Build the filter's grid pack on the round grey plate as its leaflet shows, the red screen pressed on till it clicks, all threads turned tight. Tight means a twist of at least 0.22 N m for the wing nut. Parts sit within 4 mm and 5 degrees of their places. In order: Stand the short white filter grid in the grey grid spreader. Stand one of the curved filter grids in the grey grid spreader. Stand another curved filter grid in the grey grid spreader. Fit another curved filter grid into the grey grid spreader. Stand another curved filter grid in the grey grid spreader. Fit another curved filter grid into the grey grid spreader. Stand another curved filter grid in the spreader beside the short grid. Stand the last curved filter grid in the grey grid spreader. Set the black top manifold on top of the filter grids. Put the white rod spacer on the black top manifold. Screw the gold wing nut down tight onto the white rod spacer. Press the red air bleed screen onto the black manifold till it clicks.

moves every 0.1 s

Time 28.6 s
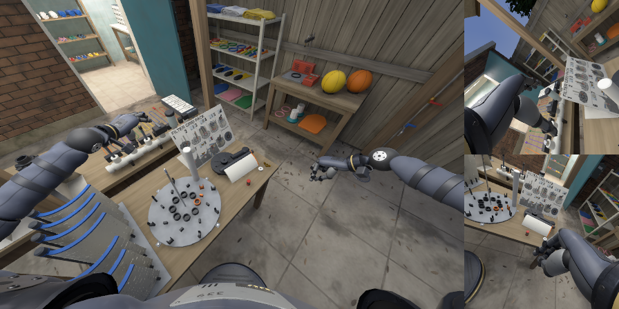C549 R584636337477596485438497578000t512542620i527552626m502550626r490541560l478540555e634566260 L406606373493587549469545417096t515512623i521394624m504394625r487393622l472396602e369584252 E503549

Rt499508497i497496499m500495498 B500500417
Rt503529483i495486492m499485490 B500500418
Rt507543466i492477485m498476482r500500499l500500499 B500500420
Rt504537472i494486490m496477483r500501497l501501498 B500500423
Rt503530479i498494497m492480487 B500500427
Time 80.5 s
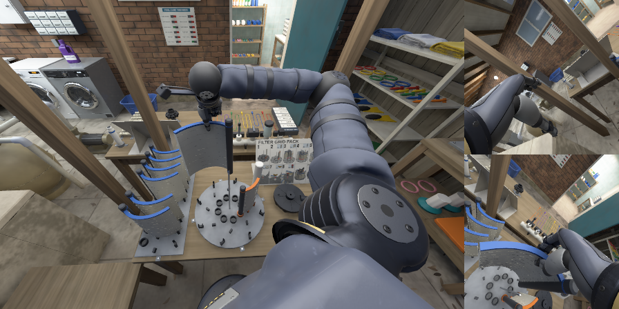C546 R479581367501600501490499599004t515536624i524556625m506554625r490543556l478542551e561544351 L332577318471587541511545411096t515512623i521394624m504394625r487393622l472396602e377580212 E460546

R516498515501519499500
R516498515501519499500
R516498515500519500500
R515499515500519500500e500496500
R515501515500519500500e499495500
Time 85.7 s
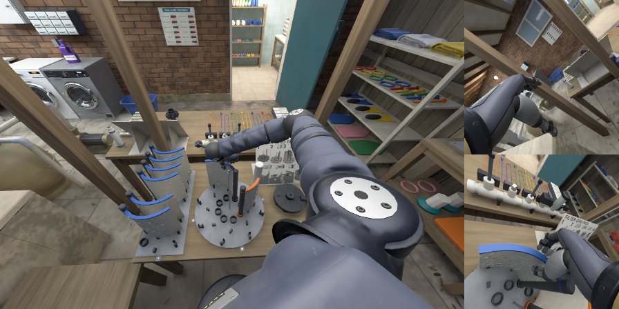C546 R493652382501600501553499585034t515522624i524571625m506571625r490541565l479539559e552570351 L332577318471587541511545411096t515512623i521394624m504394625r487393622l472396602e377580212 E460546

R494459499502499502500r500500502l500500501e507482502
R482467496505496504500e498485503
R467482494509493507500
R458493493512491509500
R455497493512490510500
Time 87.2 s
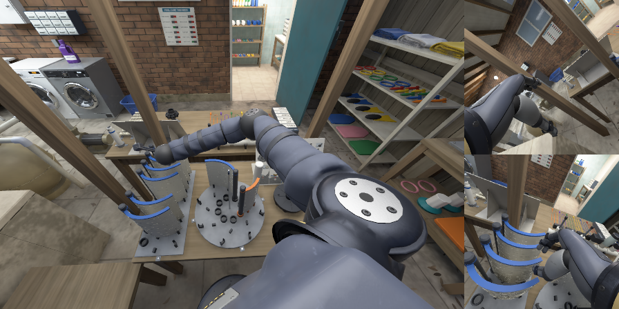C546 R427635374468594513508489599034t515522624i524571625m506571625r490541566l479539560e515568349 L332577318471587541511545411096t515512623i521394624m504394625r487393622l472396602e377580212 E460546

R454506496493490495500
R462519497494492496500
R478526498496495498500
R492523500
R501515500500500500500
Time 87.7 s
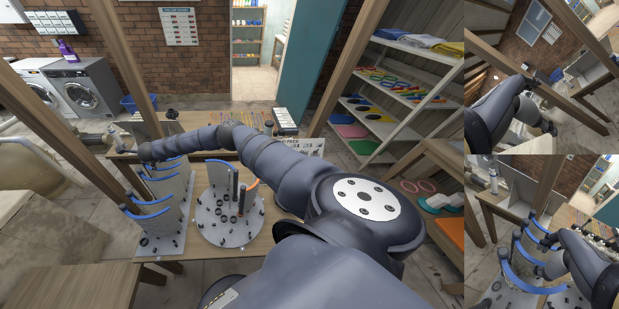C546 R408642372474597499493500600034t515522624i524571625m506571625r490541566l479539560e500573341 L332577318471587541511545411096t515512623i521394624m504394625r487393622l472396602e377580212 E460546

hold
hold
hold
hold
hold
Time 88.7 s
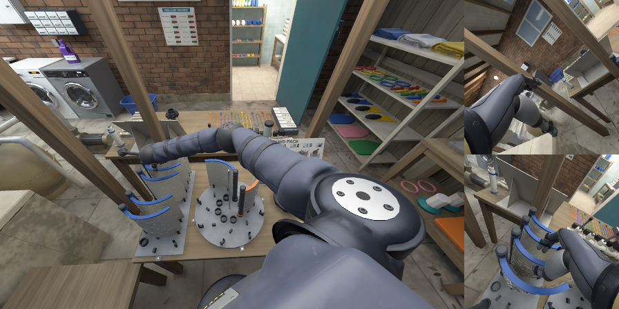C546 R408645372474596499493499600034t515522624i524571625m506571625r490541566l479539560e500574341 L332577318471587541511545411096t515512623i521394624m504394625r487393622l472396602e377580212 E460546

R501506499t500504500i500496500m500495500
R501513499499500500500
R501517499i500496500m500495500
R500516500t500503500i500496500m500495500
R500515500i500496500m500495500
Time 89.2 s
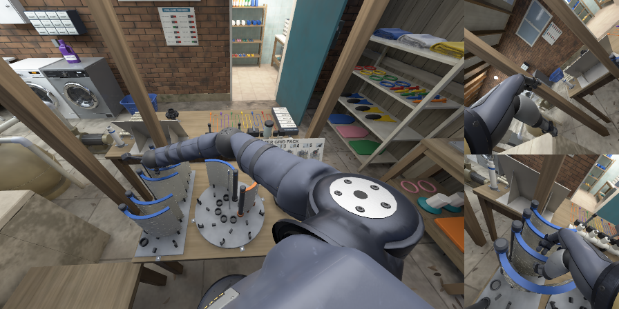C546 R409652372474597498494500600023t515527624i524565625m506564625r490541566l479539560e499578339 L332577318471587541511545411096t515512623i521394624m504394625r487393622l472396602e377580212 E460546

R500511500t500503500i500496500m500495500
R501507500t500503500i500496500m500495500e497500498
R501503500t500503500i500496500m500495500e497498499
Rt500503500i500496500m500494499
R500501499t500504500i500496500m500494499
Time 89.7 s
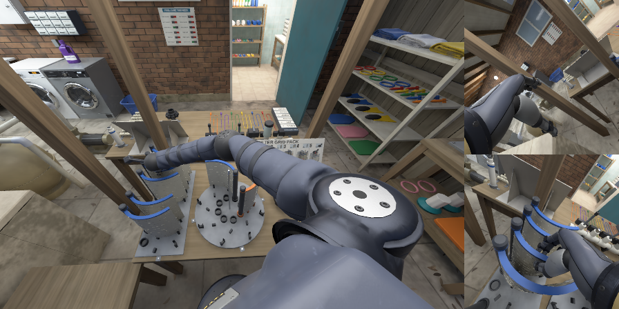C546 R409656372474597498493500600012t515531624i524559625m506557625r490541566l479539560e498579338 L332577318471587541511545411096t515512623i521394624m504394625r487393622l472396602e377580212 E460546

Ri500495500m500495500
Rt500499500i499495500m500501500
Ri499495500
R500500500m500501499
R500498500t502524492i498491496m499487495r500500498l500500499
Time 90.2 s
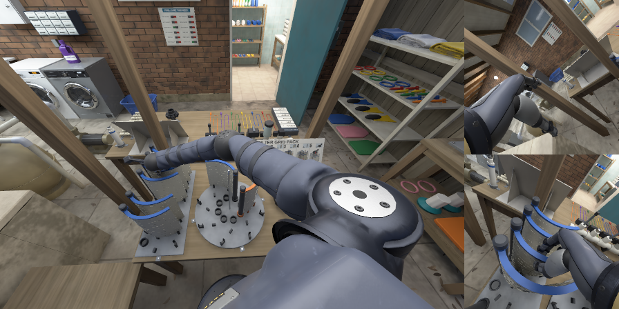C546 R409656372474596498493500600010t515530624i524554626m507556625r490541566l479539559e498579338 L332577318471587541511545411096t515512623i521394624m504394625r487393622l472396602e377580212 E460546

R500491500t506545477i496481490m498477488r500500497l500500497
R500482500t509555461i493473483m497472481l501500497
R500470500t509553462i494472483r500500497
R501460500t510553462i495471482m497471480r500500497l501501498
R501453500l501500498e507473512
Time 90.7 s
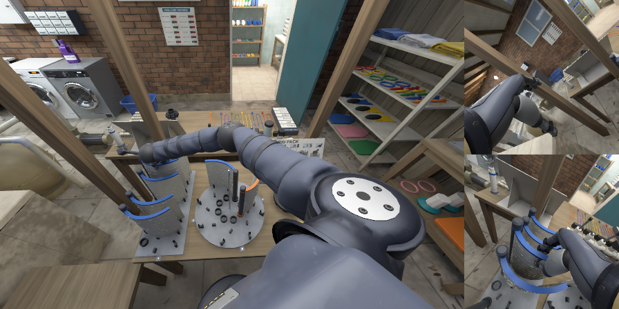C546 R409642372474596498494500600005t516534624i523554625m506554625r490541562l479540556e500574341 L332577318471587541511545411096t515512623i521394624m504394625r487393622l472396602e377580212 E460546

R501449500r500500497l500500498
R500448500l500500498
R500448500
R500448500r500501497l500501498e503474505
R501448500e503472504
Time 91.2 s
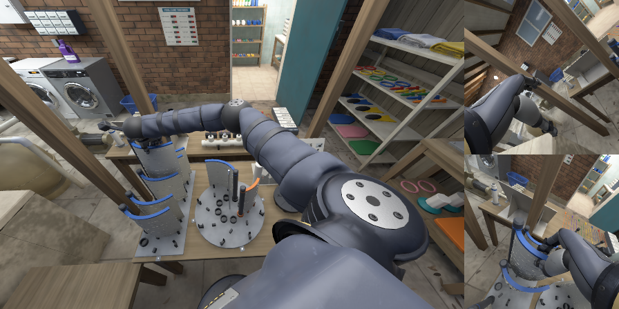C546 R409614372474596498494500600005t516534624i523554625m506554625r490541558l479541553e504559345 L332577318471587541511545411096t515512623i521394624m504394625r487393622l472396602e377580212 E460546

R500447500e503473503
R500448499t508552462m497471479r499501499l500501499e502476501
R500451500e499475499
R501456500
R500465500t508552463r500501499
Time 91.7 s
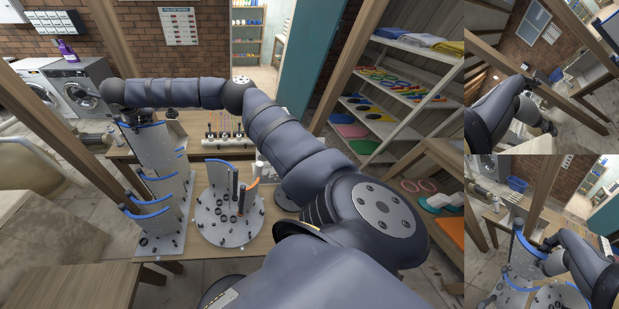C546 R409587372474596498494500600004t516535623i523554625m506554625r490542557l478542551e505545346 L332576318471587541511545411096t515512623i521394624m504394625r487393622l472396602e377580212 E460546

R500475500
R501488499
hold
R500499500
hold
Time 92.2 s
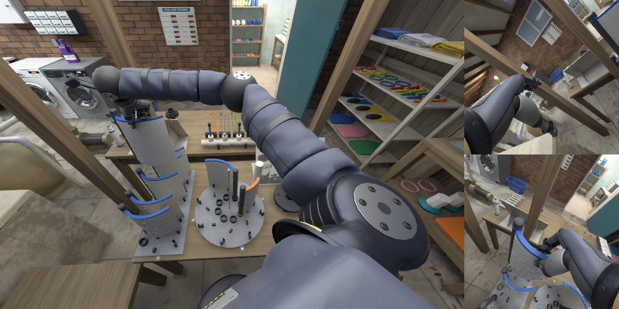C546 R409583372474597498494500600005t516534623i523554625m506554625r490543556l478542551e504542345 L332576318471587541511545411096t515512623i521394624m504394625r487393622l472396602e377579212 E460546

hold
hold
hold
hold
R508499501500496500500
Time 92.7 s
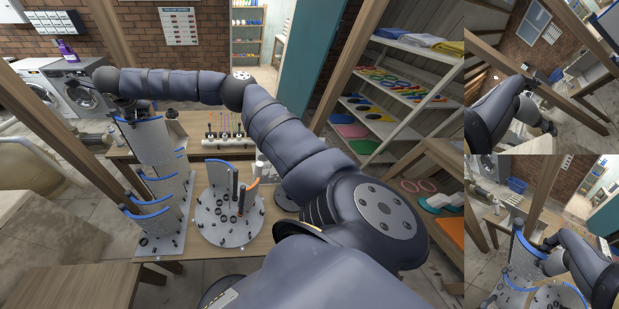C546 R409583372474597498493500600005t516534623i523554625m506554625r490543556l478542551e504542345 L332576318471587541511545411096t515512623i521394624m504394625r487393622l472396602e377579212 E460546

R517498503501492500500
R527498507501487500500
R534497509500483501500
R538497509500481501500e550501513
R538497509501481500500
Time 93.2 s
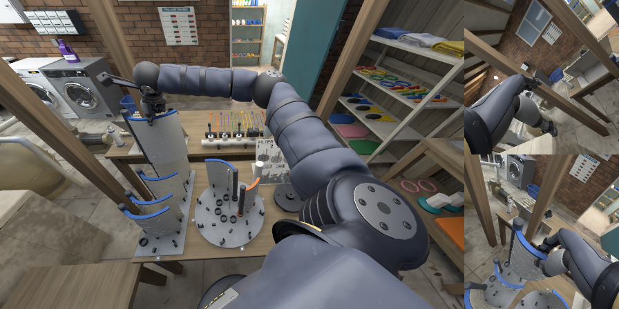C546 R425583376475596492465499594005t516534623i523554625m506554625r490543556l478542551e524544352 L332576318471587541511545411096t515512623i521394624m504394625r487393622l472396602e376579212 E460546

R537497508501481500500t508551464i493471483m497470478
R537498508500481501500
R537497509500481501500
R538497509500481500500
R538497509500480500500
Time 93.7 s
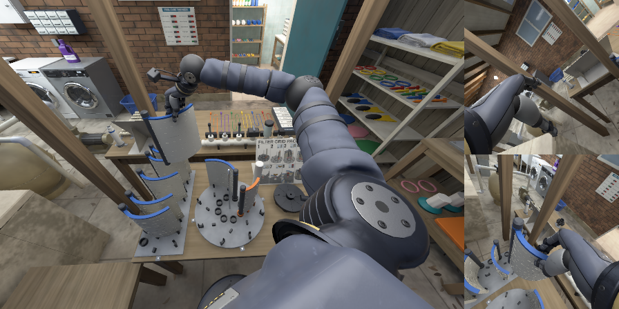C546 R445582380479596484435498576005t516534623i524554625m506554625r490543556l478542551e548547353 L332576318471587541511545411096t515512623i521394624m504394625r487393622l472396602e377579212 E460546

R537497509500480501500e534503495
R536497509501481501500
R537497508501481500500
R537498507501480500500
R537497507500480500500
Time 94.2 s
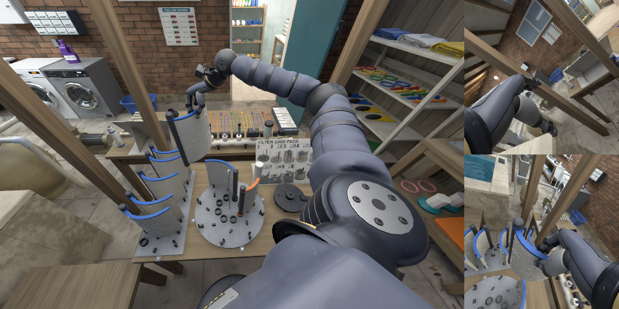C546 R465581385485597479412497548005t516534623i524554625m506554625r490543556l478542551e563551350 L332577318471587541511545411096t515512623i521394624m504394625r487393622l472396602e377580212 E460546

R537498505500480500500
R537497503500481501500
R537497501500481501500
R537497499501480500500
R537498496501480500500
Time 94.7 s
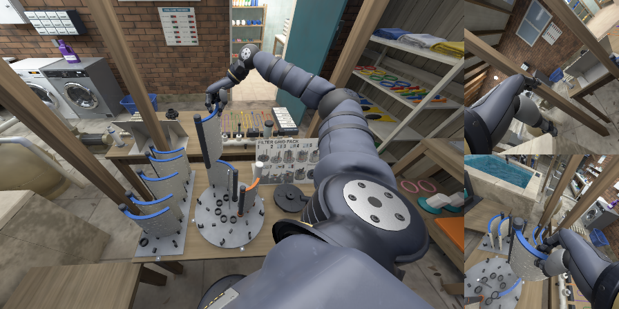C546 R483581386491597475402496517005t516534623i524554625m506554625r490543556l478542551e571553348 L332577318471587541511545411096t515512623i521394624m504394625r487393622l472396602e377580212 E460546

R537497494500481501500
R537497492500481501500
R538498491500480500500e510498496
R538501489500480500500t507551465m497470477e511497495
R537506488499481500500
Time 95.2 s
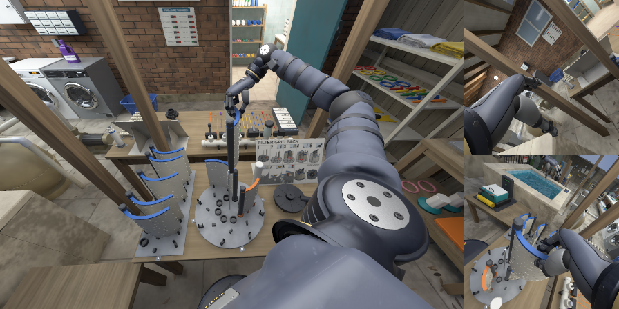C546 R506581381500597474403494478005t516534623i524554625m506554625r490543556l478542551e578553344 L332577318471587541511545411096t515512623i521394624m504394625r487393622l472396602e377580212 E460546

R531524489499485500500
R522540492500489500500
R512551496500493499500
R504554499
R500555500
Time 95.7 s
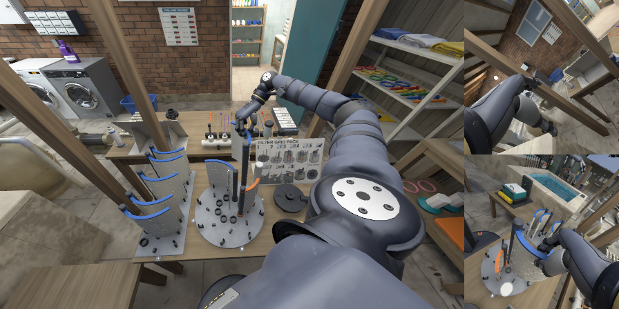C546 R514602378504597474407494464005t516534623i524554625m506554625r490543556l478542551e582558342 L332577318471587541511545411096t515512623i521394624m504394625r487393622l472396602e376580212 E460546

R499555500
R500555500e495511501
R500555500e492512503
R500553500e490515503
R500550499e489517503
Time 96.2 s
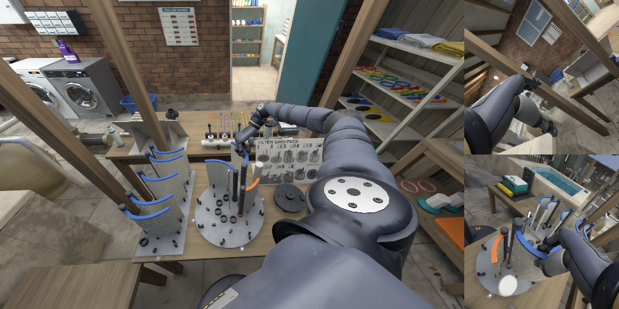C546 R514635378504596474407494464005t516534623i524554625m506554625r490543556l478542551e578566343 L332577318471587541511545411096t515512623i521394624m504394625r487393622l472396602e377580212 E460546

R500540500
R500528500
R500513499
Rt506551465m497469476
hold
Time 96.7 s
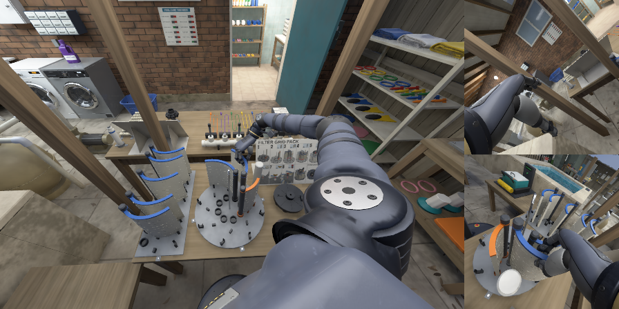C546 R514645378504597474407495464005t515534623i524554625m506554625r490543556l478542551e575571344 L332577318471587541511545411096t515512623i521394624m504394625r487393622l472396602e377580212 E460546

hold
hold
hold
R500499500
hold
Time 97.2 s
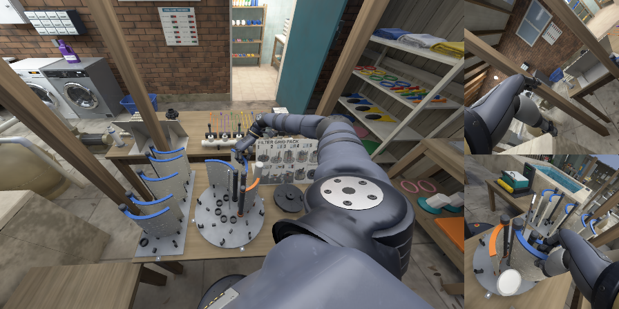C546 R514645378504597474407495464005t515534623i524554625m506554625r490543556l478542551e575571344 L332577318471587541511545411096t515512623i521394624m504394625r487393622l472396602e377580212 E460546

R499499500
hold
hold
hold
R501504498499501501500
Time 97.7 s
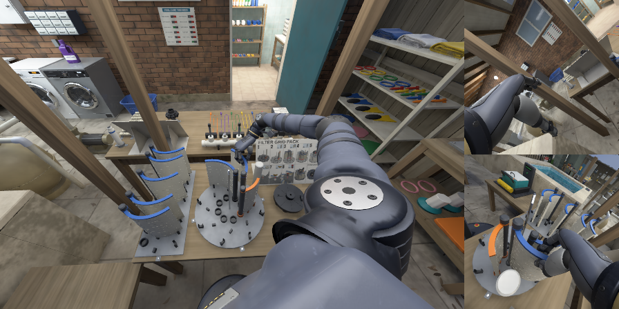C546 R514645378504597474407494464005t515534623i524554625m506554625r490543556l478542551e575571344 L332577318471587541511545411096t515512623i521394624m504394625r487393622l472396602e377580212 E460546

R501510498498502502500
R501515498
R500516499
R500515500
R499513500
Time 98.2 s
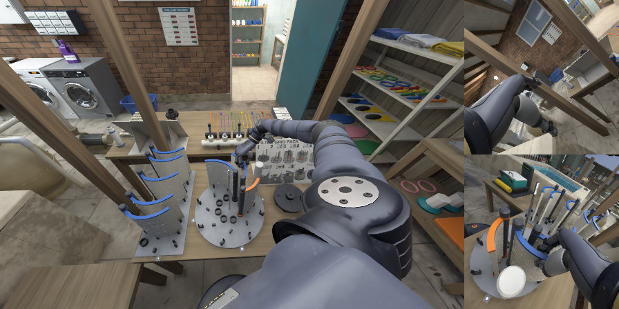C546 R514653378502596473406492466005t515534623i524554625m506554625r490543556l478542551e573575344 L332577318471587541511545411096t515512623i521394624m504394625r487393622l472396602e377580212 E460546

R500507499
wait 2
Rt506550466m497469475 L500500500
R500501500t504542477i494478488m498475482
Rt501515495i498492497m499491495
R500500500t500499500i500501500m500501500
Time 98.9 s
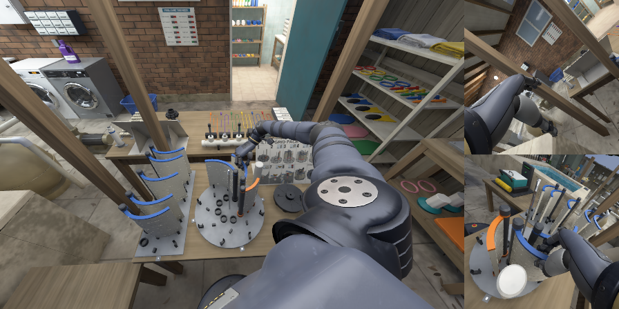C546 R514654378502596473406492466005t516534624i524554625m506554625r490543556l478542551e572576344 L332577318471587541511545411096t515512623i521394624m504394625r487393622l472396602e377580212 E460546

R500500500t500498500i499502500m500502500
R500500500t500498500i500503500m500503500
Rt500497500i500504500m500504500
Rt500490500i500513500m500513500r500500503l501498502
Rt499489500i500514500m500514500r500499504l501497503
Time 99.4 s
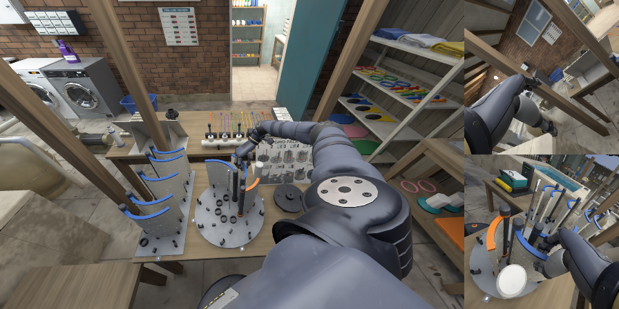C546 R514654378502596473406492466018t516528624i524561626m506561626r490543557l478541552e572576344 L332577318471587541511545411096t515512623i521394624m504394625r487393622l472396602e377580212 E460546

Rt500494500m500510500r500498507l500498505
Rt500499500r500499504
Ri500501500r500501503l500500503
R500495500r500500502
R500485500r500500502l501500502
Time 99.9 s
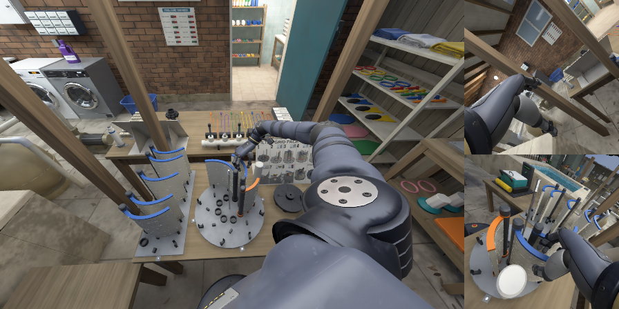C546 R514654378502596473406492466034t515522624i524571626m506571626r490542563l478539557e572575344 L332577318471587541511545411096t515512623i521394624m504394625r487393622l472396602e377580212 E460546

R498472498
R494461495502499501500r500499501l500500502e515480498
R485461489504495503500r500499501l500500501e513480498
R471474480507491506500r500499501e507489499
R460487473510488508500e502496500
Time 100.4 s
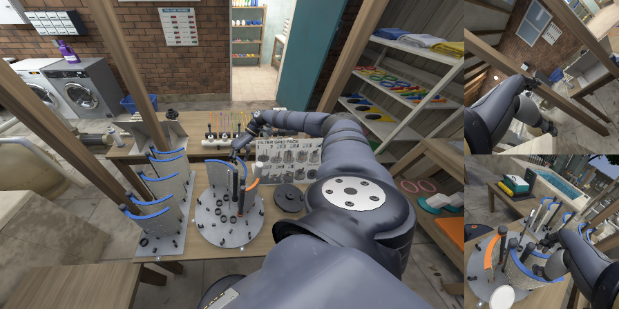C546 R507637374499598479409491459034t515522624i524571626m506571626r490540566l478539559e578568343 L332577318471587541511545411096t515512623i521394624m504394625r487393622l472396602e376580212 E460546

R456492471511487508500
R456494471511487508500
R456494471511487508500
R457494471511487509500
R457494471511487509500
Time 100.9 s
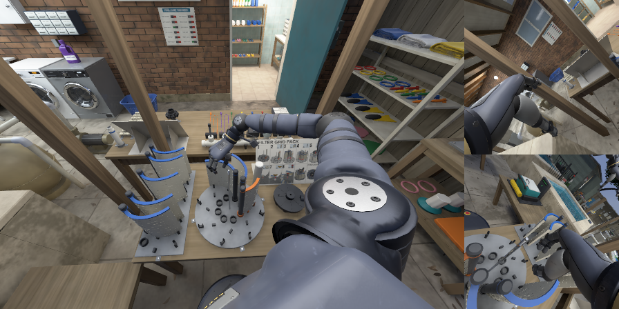C546 R483634359487599498424489436034t515522624i524571626m506571626r490540566l479539559e574569345 L332577318471587541511545411096t515512623i521394624m504394625r487393622l472396602e377580212 E460546

R457495471511487508500e480503508
R457494472511488508500e479502508
R457494472511487509500e474505508
R456495471510487508500e469506508
R455496470510487507500
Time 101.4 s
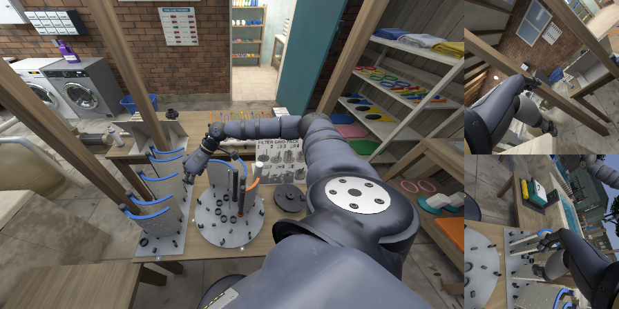C546 R459631344471595513443494418034t515522624i524571626m506571626r490540566l479539559e560571349 L332577318471587541511545411096t515512623i521394624m504394625r487393622l472396602e377580212 E460546

R454498470508486505500
R454499471506486503500
R454500472505486501500
R454502472503486499500e443504499
R453504472501485498500e439503494
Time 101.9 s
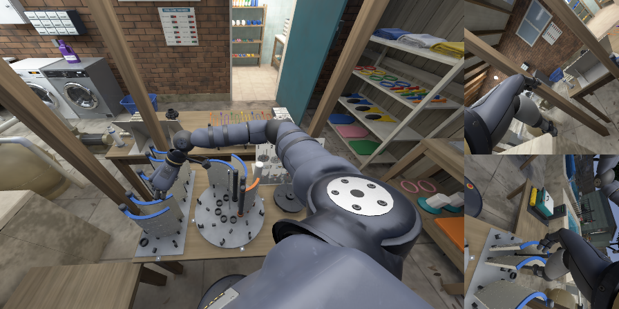C546 R436630330464592515464501407034t515522624i524571626m506571626r490540566l479539559e534576351 L332577318471587541511545411096t515512623i521394624m504394625r487393622l472396602e377580212 E460546

R452505472499485496500e436503488
R452507472498486493500
R456512474498487493500
R463521478497489494500
R475529485498493495500
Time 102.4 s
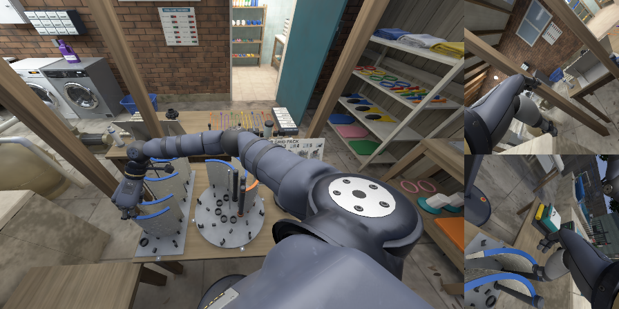C546 R412635315471595504490501400034t515522624i524571626m506571626r490540566l479539559e500579339 L332577318471587541511545411096t515512623i521394624m504394625r487393622l472396602e377580212 E460546

R489528493499497497500
R499521499
hold
R501502501
hold
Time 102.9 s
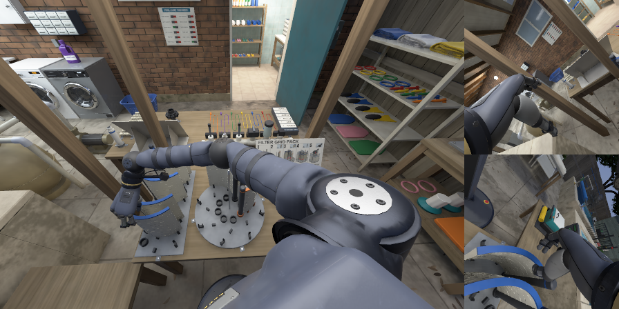C546 R407646312474597501495499400034t515522624i524571626m506571626r490540566l479539559e494583333 L332577318471587541511545411096t515512623i521394624m504394625r487393622l472396602e376580212 E460546

hold
hold
hold
R501507500t500504501i500494500m500494500
R501515500501500500500
